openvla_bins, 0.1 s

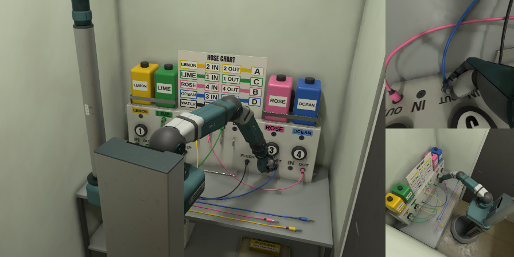R 408 190 1848, 79 14 59, -48 73 48, 1, tips 17 37 123, 16 60 126, 6 45 63. Base. Camera 1072, 1 -89 -45

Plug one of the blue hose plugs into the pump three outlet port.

128 128 129 128 128 128 0 128 128 128 128 128 128 128 128 128 128 128 128
